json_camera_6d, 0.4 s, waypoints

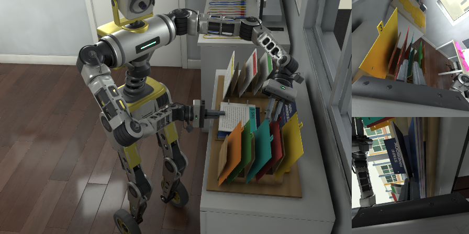R 191 -10 1563, 100 3 -3, -1 83 56, 3. L 328 0 1296, -34 91 -25, -91 -38 -14, 14. Base. Camera 1894, -5 -78 -62
{"right": {"position": [0.191, -0.010, 1.563], "rotation": [-0.040, 0.560, -0.827, -0.014, 0.827, 0.561], "gripper": 0.003}, "left": {"position": [0.328, 0.000, 1.296], "rotation": [0.226, -0.184, -0.957, -0.913, -0.382, -0.142], "gripper": 0.014}, "base": [0.000, 0.000, 0.000]}

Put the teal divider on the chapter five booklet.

{"right": {"position": [0.191, -0.010, 1.563], "rotation": [-0.042, 0.559, -0.828, -0.013, 0.828, 0.560], "gripper": 0.000}, "left": {"position": [0.315, 0.022, 1.315], "rotation": [0.243, -0.173, -0.954, -0.903, -0.399, -0.158], "gripper": 0.014}, "base": [0.000, 0.000, 0.000]}
